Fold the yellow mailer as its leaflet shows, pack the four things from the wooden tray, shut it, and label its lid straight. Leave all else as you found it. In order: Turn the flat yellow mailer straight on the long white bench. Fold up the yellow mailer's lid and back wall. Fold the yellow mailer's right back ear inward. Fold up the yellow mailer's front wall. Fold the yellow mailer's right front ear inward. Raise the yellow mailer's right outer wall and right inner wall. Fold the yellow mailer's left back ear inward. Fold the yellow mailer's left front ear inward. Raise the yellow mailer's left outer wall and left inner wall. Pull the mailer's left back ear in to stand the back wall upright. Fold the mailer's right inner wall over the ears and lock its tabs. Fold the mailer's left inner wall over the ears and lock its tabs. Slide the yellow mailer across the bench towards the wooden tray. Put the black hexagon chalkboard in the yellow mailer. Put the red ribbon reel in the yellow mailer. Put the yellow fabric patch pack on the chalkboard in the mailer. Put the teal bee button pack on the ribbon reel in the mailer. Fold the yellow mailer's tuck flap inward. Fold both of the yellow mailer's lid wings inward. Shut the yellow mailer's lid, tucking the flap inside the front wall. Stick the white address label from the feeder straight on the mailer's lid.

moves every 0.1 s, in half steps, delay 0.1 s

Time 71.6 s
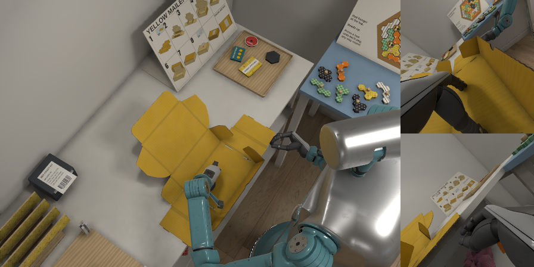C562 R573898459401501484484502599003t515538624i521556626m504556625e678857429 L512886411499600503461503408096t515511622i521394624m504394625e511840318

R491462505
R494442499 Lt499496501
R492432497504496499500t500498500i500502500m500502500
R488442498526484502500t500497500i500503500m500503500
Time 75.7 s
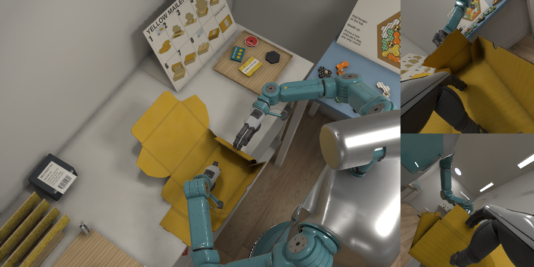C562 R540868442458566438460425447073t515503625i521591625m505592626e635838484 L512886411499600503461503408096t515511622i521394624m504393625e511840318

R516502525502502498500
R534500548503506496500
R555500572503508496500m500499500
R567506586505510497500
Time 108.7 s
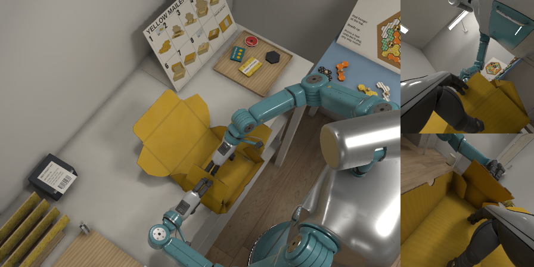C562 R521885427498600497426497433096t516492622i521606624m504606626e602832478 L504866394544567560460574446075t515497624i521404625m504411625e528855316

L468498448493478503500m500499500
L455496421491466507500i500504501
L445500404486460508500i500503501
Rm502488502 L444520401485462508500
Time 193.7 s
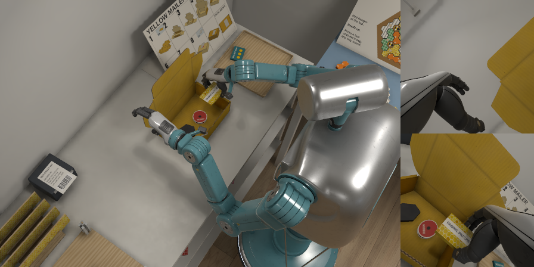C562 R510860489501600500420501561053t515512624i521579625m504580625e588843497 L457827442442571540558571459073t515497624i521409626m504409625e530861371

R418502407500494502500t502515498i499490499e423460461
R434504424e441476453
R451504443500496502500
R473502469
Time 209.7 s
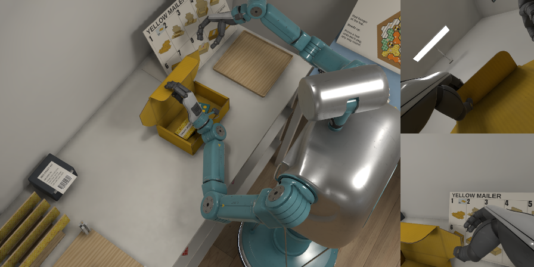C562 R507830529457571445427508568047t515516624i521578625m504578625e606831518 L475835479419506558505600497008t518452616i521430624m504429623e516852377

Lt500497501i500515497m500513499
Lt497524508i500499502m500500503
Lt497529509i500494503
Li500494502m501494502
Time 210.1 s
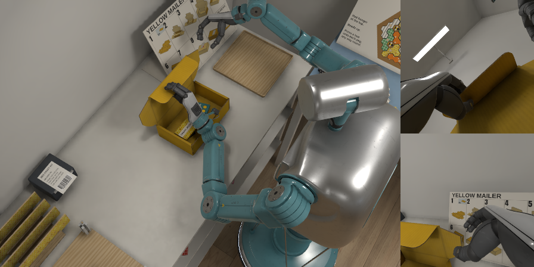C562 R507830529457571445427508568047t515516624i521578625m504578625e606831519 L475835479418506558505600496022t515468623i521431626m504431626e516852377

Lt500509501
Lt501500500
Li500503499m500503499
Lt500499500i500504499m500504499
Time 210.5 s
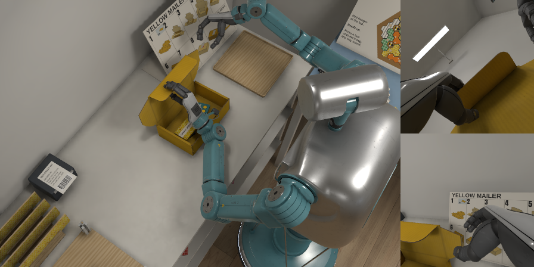C562 R507830529457571445427508568047t515516624i521578625m504578625e606831519 L475835479418506558505600496034t515476625i521427626m504427627e516852377

L496500499499500496500t500503500i500501499m500501499
L494488501493498491500t500506500i500498500m500498499
L492476501489498484500t500504500i501499500m500499499
L489466502484498477500t500507500i501494500m500494499
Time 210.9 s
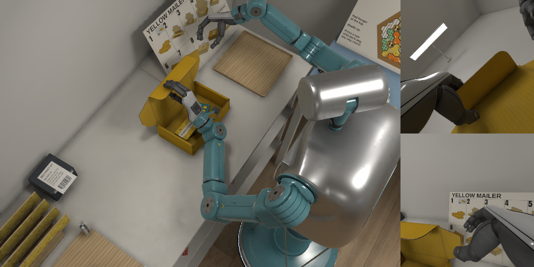C562 R507830529457571445427508568047t515516624i521578625m504578625e606831519 L474833479419514557511599492039t515480625i521425626m504426625e516852376

L489462504481500470500t500503500i500498499m500498500
L491460505479500468500t500507500i500492499m500493500e490490510
L491462492480502472500t500502500i499498500m500498500
L489462458483502479500t500507500i500494500m500493500
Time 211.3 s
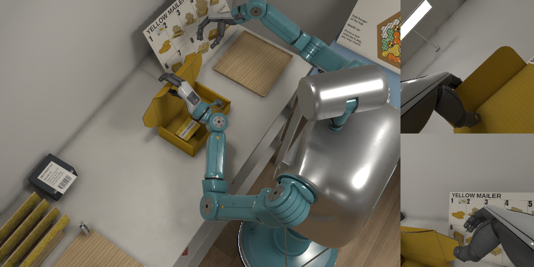C562 R507830529457571445427508568047t515516624i521578625m504578625e606831519 L472826479424539553532592478051t515486625i522419625m504420625e514851377

L482468426490502476500t500503500i500499500m500498500
L473478422496506461500t500507500i500495500m500494500
L465486433499510445500t500503500i500498500m500498500e460472451
L460490438503512436500e453462452
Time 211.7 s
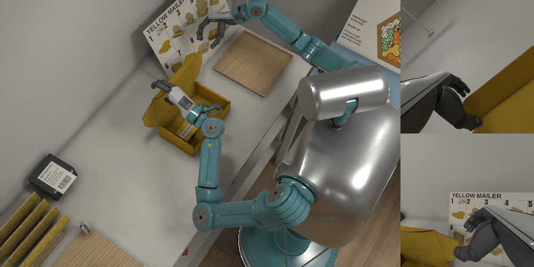C562 R507830529457571445427508568047t515516624i521578625m504578625e606831519 L469822466437556553550582473060t515491625i521416625m504416625e510849369

L456494436503512432500t500499500i500501500
R500500500 L454496433503514432500t500492500i500506500m500503500
L454498435503514432500t500498500i500503500
L455506444502514429500t500497500i500503500
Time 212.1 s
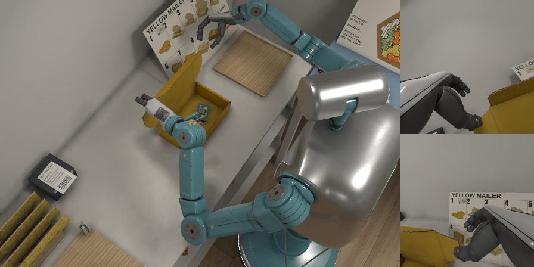C562 R507830529457571445427508568047t515516624i521578625m504578625e606831519 L459821450481578559583545467054t515487625i521419625m504417625e499839355

L456514458503514432500t501487498i499509499m500506499
L461526481505512436500t500498500i500502500m500503500
L465534500503510444500t500495500i500504500m500503500
L474536512501508456500t500504500i500498500
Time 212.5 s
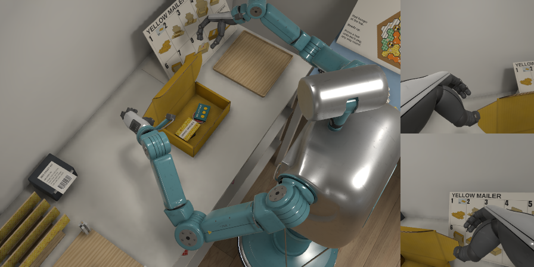C562 R507830529457571445427508568047t515516624i521578625m504578625e606831519 L452826445523576561592505460045t515482624i521423625m504421625e496833355

L480528511501506470500t500502500i500499500
hold
L498504502501500496500
L500500500500500500500
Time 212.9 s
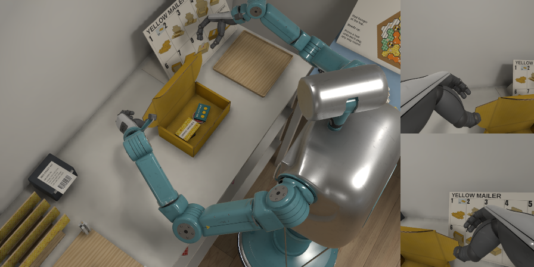C562 R507830529457571445427508568047t515516624i521578625m504578625e606831519 L450829447535571561590492457047t515484624i521423625m504422625e495832358

L500502500
Rt500501500i500499500m500499500 Lt500499500i500501500m500501500
R491512492500502500500t500503500i500498500 L504512511t500497500
R481526483t499500500i500500501 L510526526498500498500t500499500i500500501
R474538473498502498500t500505500i500496500m500495500 L514538537t500495500i500505500m500505500
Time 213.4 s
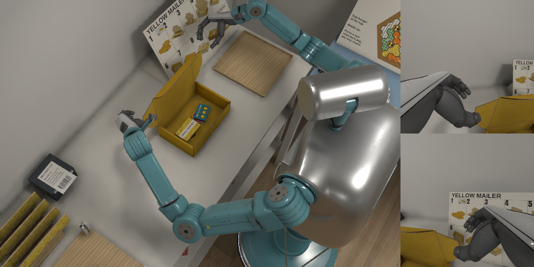C562 R506831528456571445428508569045t516517624i521577625m504577625e605833517 L451831448535571561590492457045t515482624i521423625m504423625e495833359

R471542469498502498500t500505500i500494500m500494500 L518544540498498498500t500494500i500506500m500506500
R474538471t500510500m500490500 L517540533t500494500i500506500m500510500
R481530479t500504500i500495500m500495500 L514528525t500496500i500505500m500505500
R490518488t500503500i500495500m500495500 L508516515t500496500i500506500m500505500
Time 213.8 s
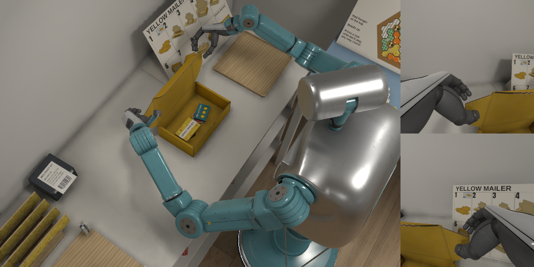C562 R501839522457571445428509569031t515524624i521571625m504569625e602836514 L454839456536571560590490458032t515477625i521429626m504431625e498836363

Rt500503500i500495500m500495500 Lt500496500i500506500m500505500
Ri500495500 Lt500495500i500506500
Rt500504500i500495500m500495500 L500500498t500495500i500506500m500505500
Rt500504500i500495500m500495500 Lt500495500i500506500m500505500
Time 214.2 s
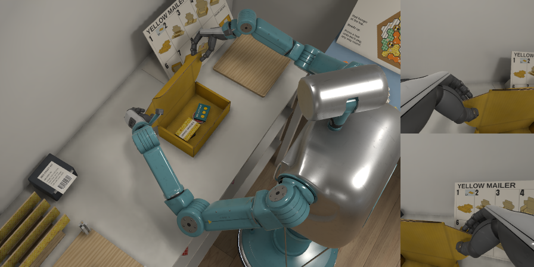C562 R500841521457571445428509569022t515527624i521565625m504563625e602837513 L455841457536571560590490458021t516472625i521436626m504436625e498837364

Rt500504500i500495500m500495500 Lt500495500i500506500m500505500
Rt500504500i500495500m500495500 Lt499495500i500506500m500505500
Rt500504500i500495500m500495500 Lt499495500i500506500m500505500
Rt500504500i500494500m500495500 Lt500495500i500507500m500505500
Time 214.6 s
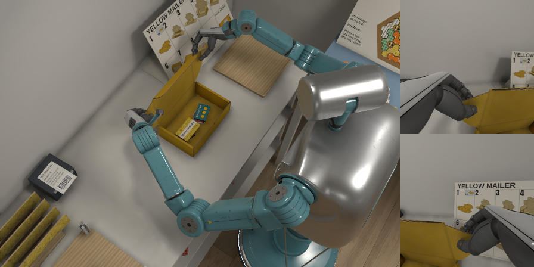C562 R500841521457571445428509569012t516532624i521559626m504557625e602837513 L455841457536571560590490458008t515466625i521444626m504442625e498837364

Rt499505500i500494500m500495500 Lt500495500m500505500
Rt499505500i500494500m500495500 Lt500495500m500505500
Rt500505500m500499500 Lt500494498i500506498m500502499
Rt501505498i500496498m500497498 Lt502478491i498516493m500506496
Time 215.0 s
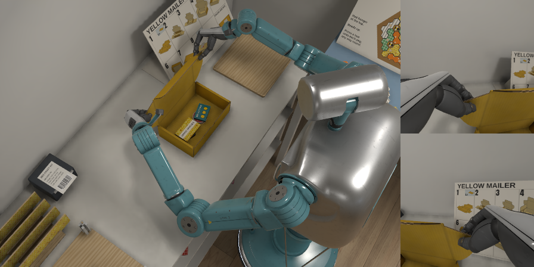C562 R500841521456571445428509569002t515536625i521553626m504553626e602837513 L455841457536571560590490458000t515463625i521448626m504446626e498837364

Rt502520491i499487493m501492495 Lt505465481i497524487m500511493
Rt504533483i498478488m501487493 Lt506460476i498527484m501513492
Rt505538478i497476486m501485491 Li500528484m501514492
Rt505537479 Lt506462477
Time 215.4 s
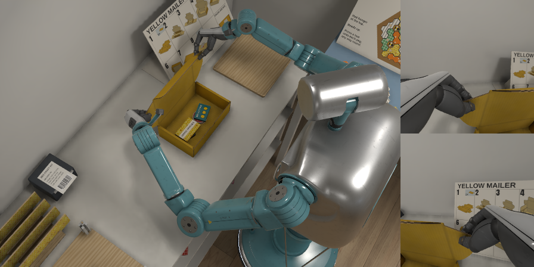C562 R500841521457572445428509569000t515539623i521550624m504552625e602837513 L455841457536571560590490458000t515460624i521450625m507447625e498837364

R502498500500502500500
R510500491502522498500 L511498496498482502500
R522500477505548497500 L528498489497456504500
R526496464507568497500 L543496487495434505500
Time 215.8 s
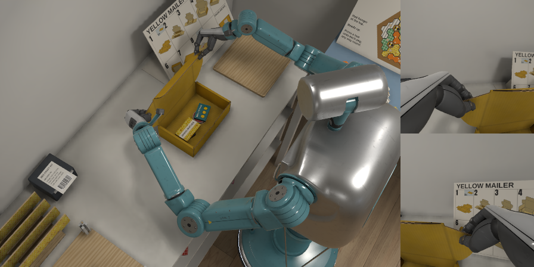C562 R501841520451573451436509577000t515539623i521550624m504552625e605840512 L456841456529572562594491467000t515460624i521450625m509447625e500840362

R522496455507576497500 L548496494495426505500
R512496451504568499500 L550496506497432504500t507462478m496516491
R503498444502554500500t508535480m501482490 L552498515499446504500
R498500441504542503500 L555500522501458504500
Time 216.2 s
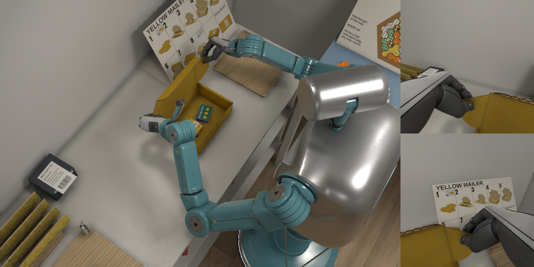C562 R505840515437575481477506597000t513540623i521550625m504553625e602845505 L462840454497575566599494511000t514459623i521449626m508446625e505845367

R496502442506536503500i497473485m501486492 L553504523501464504500
R497508445505526507500m501489494 L553508521503472507500t509463479i496530483m500515492
R501514443507516509500 L552514519507482509500
R513524445508506514500e520526479 L552524505510494514500t505462478m500510494e526526488
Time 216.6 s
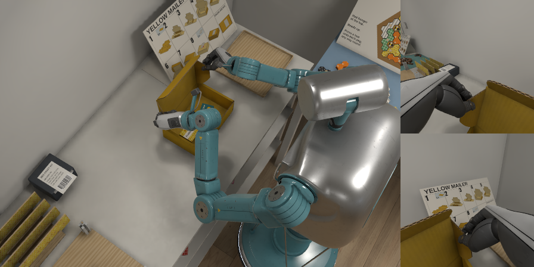C562 R506840506431572505508501600000t519539623i521553626m503548623e594849494 L472840456473573563591499541000t518460624i521447626m507450624e513849378

R523534447511498518500 L554534493513502516500m498511493e527532458
R533548451513492520500 L553548485515506519500e535538437
R536560455513490520500 L552560480515506519500e539538425
R533568461513490518500 L544570481513508518500
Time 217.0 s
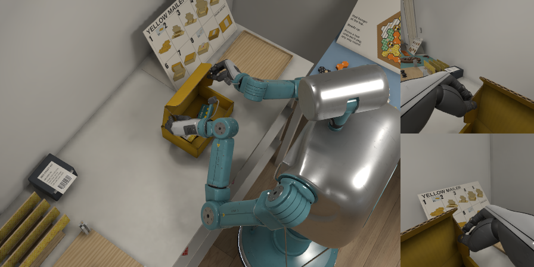C562 R514845499422560516513491599000t520540623i522555626m502548623e607856492 L481845452459560569589508545000t520461624i522447627m509448624e520856366

R525570470511492518500 L533572483513508518500
R520566477511490516500 L527570486511508516500
R517562483512488514500 L520566489510510514500
R511558486510488512500e547500508 L514560492506510511500e510500455
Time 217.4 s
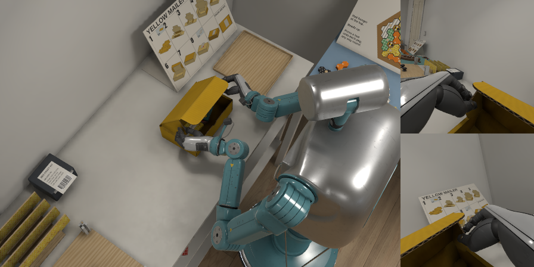C562 R520857495413546520513482598000t521540623i522554626m502547623e623860490 L487856447452545575587517545000t520461624i522447627m509449624e527860352

R504552489507490509500 L509556495504510511500
R499538494503492505500 L506542501
L506526503498506500500
hold
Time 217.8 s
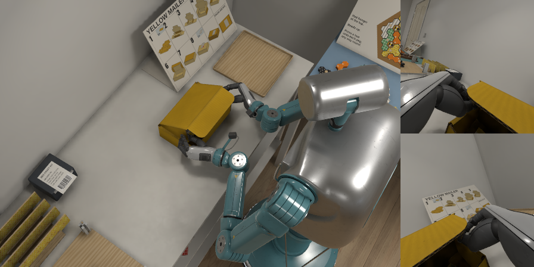C562 R522864493409537520512477597000t521539623i522554626m502548624e627860491 L488863445450537578587523544000t521461624i522447627m508449624e528861348

hold
Rt500533483i497474486 Lt500464481i496529485m497511494
Rt500516494i498488495m501496498 Lt499483494i498514495m498505498
Rt500499500i500501500m500501500 Lt500501500i500499500m499500500
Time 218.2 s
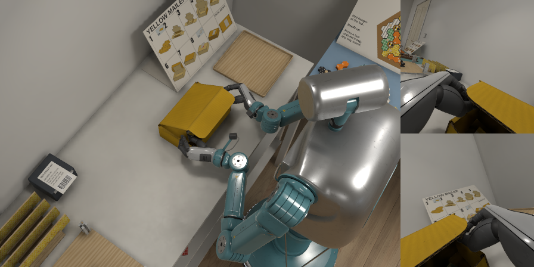C562 R522864493409537520512477597000t520539623i521554626m502548624e627860491 L488863445450537578587523544000t521461624i522446627m509449624e528861348

Lm500499500
Rt500499500i501501500m500502500 L501506506t500501499i500498500m501497500
Rt500498500i500501500m500502500 Lt500501499i500495501m502496500
Rt500496500i500502500m499504500 Lt499502499i500494499m501495500
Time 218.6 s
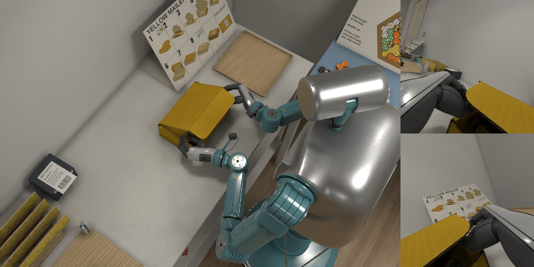C562 R522865493410539518510478597001t521537624i522558627m502549624e627860491 L489864446452538579588522543003t521464624i522445627m509447624e528860347

Rt497491500i500507498m500513500 Lt496507500i500491498m499490501
Rt496494500i499507497m501512501 Lt495506501i500487497m497493501
Rt496497500 Lt496503500i499490497
Rt497499500i499503499m502504501 Lt497501500i499497500m497498500
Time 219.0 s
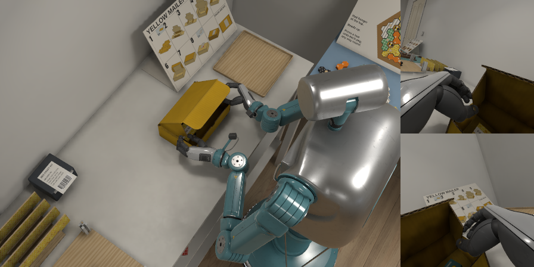C562 R522865493410539517509478597018t517530624i521565624m503562625e627860491 L489865446453539579588522542020t517470624i522433624m507438625e528860348

R517494497i500500501 L509492483i499503501
R542482493500502500500t499498500i500500501m501503500 L519480461500502498500t499503500i500501501m498496500
R560462492510498502500t499498501 L506468450500510488500t499505500i500498500m499495500
R564444493524490502500t499497500i500501500m500503500 L481460456498522475500t500502500i500499500m499498500e449452430
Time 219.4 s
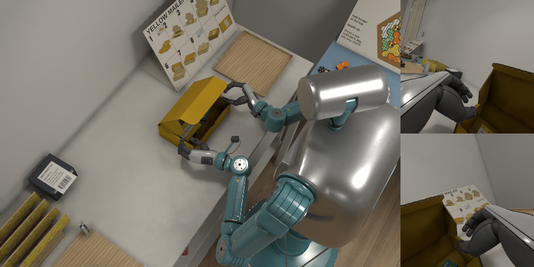C562 R527862492410539518510478597021t516529624i521566625m504564625e630860491 L491862441455540580589521540022t515471624i521434625m505435625e528860344

R556432495540482501500t500497500i500502500m500503500 L456460470498532465500t500506500i500495500m500494500e423426428
R547424498550476502500t500498500 L442462482497538457500t500507500i500494500m500493500e412404432
R536428490554474503500t500497500i500504500m500504500 L440464494496540453500t500505500i500496500m500495500
R517442474556474503500 L444470509496540453500t500508500i500493500m500493500
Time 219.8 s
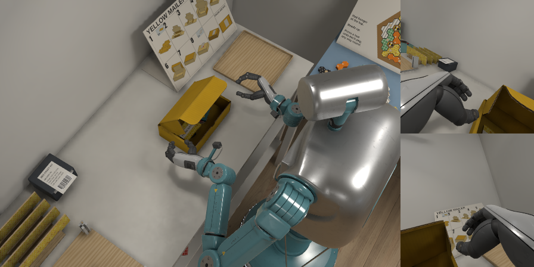C562 R540845490406532515495445583028t515526624i521568625m504568625e645850504 L481853436492550586599492514036t515479624i521428625m504427625e510840327

R497458457556474503500t500496500i500504500m500504500e505470531 L445478523496540453500t500503500i500497500m500498500
R478476435558472504500e483490517 L449484540496540453500t500507500i500493500m500493500
R463490421558472504500t500497500i500502500m500502500e467506505 L452490555496540451500t500502500i500499500m500498500e447462560
R457498418554472503500t500497500i500502500m500502500e458512499 L456494568496540451500t500506500i500494500m500494500e454486590
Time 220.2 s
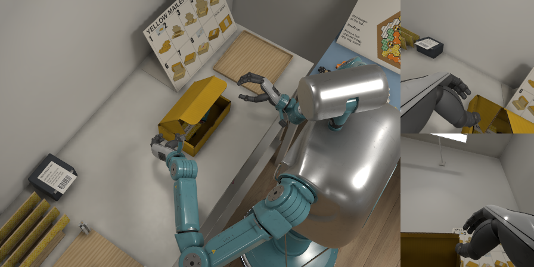C562 R536839477403524509483416551035t515522624i521572625m504572625e642848507 L473850443534548581590458487048t515485624i521422625m504421625e498827331

R458498424550474502500e457506501 L459496572496542451500t500501500i500499500m500499500e460494615
R466500437540478503500t500497500i500502500m500502500e463504504 L470500570497540455500t500506500i500494500m500495500
R475500453530484501500 L483502564499536459500t500510500i500490500m500491500
R483500467520488499500 L495506564499530467500t500503500i500498500m500498500
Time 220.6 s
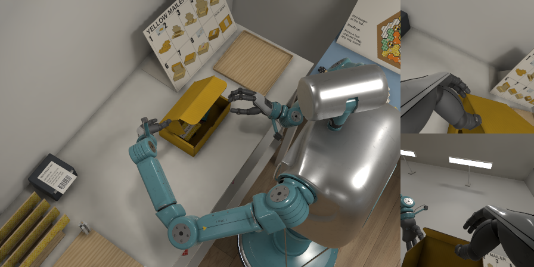C562 R529838464402521501479404520040t515519624i521574625m504574625e634849508 L467849457569532565564432466060t515490624i521415625m504416625e491825356

R491500482510494500500 L519514580500518486500t500505500i500496500m500495500
R497500493504498501500 L541526594502508502500
L551530592500504510500t500508500i500491500m500491500
L550528577500502510500t500502500i500498500m500498500
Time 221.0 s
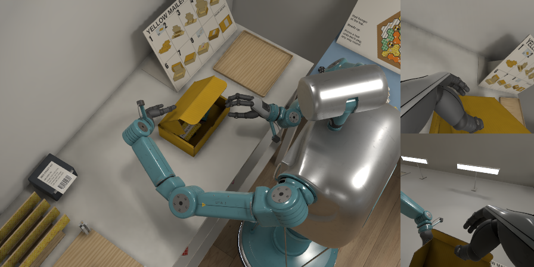C562 R528838461402521500479403515041t515519624i521575625m504575625e633849508 L474853475577529558558429459071t515496624i521410625m504410625e493825376

L542522562503500507500t500506500i500494500m500494500
L531518544501500504500t500509500i500492500m500492500
L516510523
L505502507
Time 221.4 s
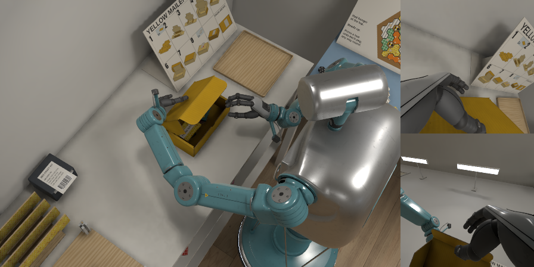C562 R528838461402521500479403515041t515519624i521575625m504575625e633849508 L481856484576531557560432458089t515506625i521401625m504402625e496827383

hold
hold
R496500499 L500502500i500501500
R480498488500498500500 L498508502499496494500t500497501i500502501m500501500
R461496481502498502500t500503500i500498500m500498500 L496516501496492485500t500493501i499505501m500502500
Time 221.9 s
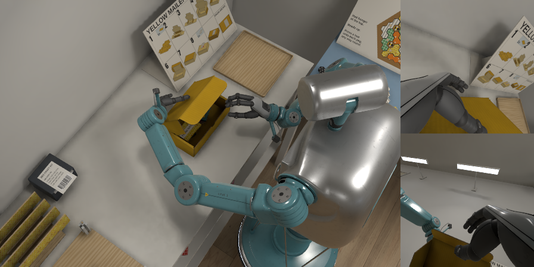C562 R527838461402521500479403515041t515519624i521575625m504575625e633849507 L481856484576531557560432458092t515507624i521400625m504400625e496827383

R444500497502498502500i500499500m500499500 L496522499494490477500t500498500i500501500m501500500
R436506518t501507499i500496500m500498500 L498524500492488474500t500498500i500502500m500501500
R447508527t500503500m500496500 L500520498493488479500t500503499i500499499m500502500
R461508526i500499500m500499500 L505514497494492485500t500501500i500499500m500501500
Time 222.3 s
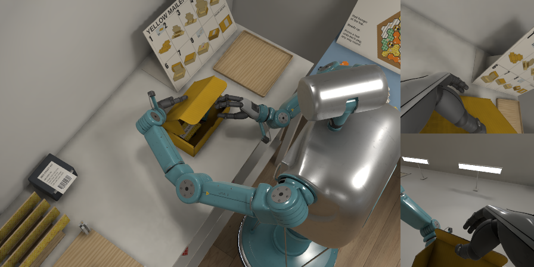C562 R517838461402520499480403514036t515522624i521573625m504573625e624851505 L480860485575522562552422465086t515503625i521403626m505401625e498828385

R479502515t500506500i500496500m500498500e485492508 L503508496497496493500t500494501i500503501m500502500
Rt500502500m500496500 L502504498498498498500t500499500i500502500m500502500
R500498502t500503500i500496500 Li500500499m500501500
Rt500502500i500496500m500496500 L500500500t500496500i500502500m500503500
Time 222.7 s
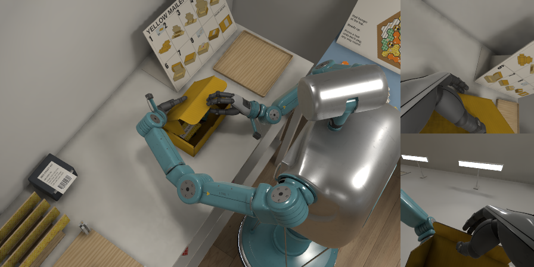C562 R511839464402520499480403514027t515527624i521568625m504569625e621850506 L481862484574519564548418469082t515501625i521406626m504403625e498829384

Rt500501500i500499500m500501500 Lt501488501i500507501m500505500
Rt500506499i500496499m500499500 Lt501486501i500508501
Rt500502500i500497500m500496500 Lt500488500i500508500m500506500
Rt500502501 Lt500509498i500494499m500498500
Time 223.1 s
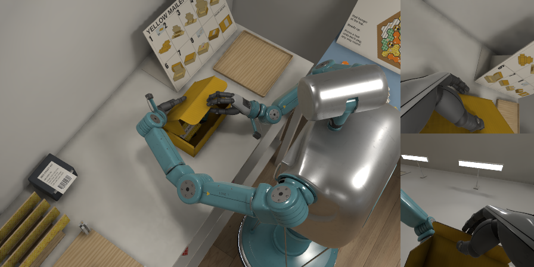C562 R511839464402520499480403514021t515530624i521564625m504567625e621850506 L481862484574519564548418469066t516490626i521412627m505407625e498829384

Rt500501501i500498501m500496500
Rt500503500i500496500m500496500 Lt500512499i500493499m499496500
Rt500505500i500496500m500496500 Lm500499500
Ri500495500m500496500
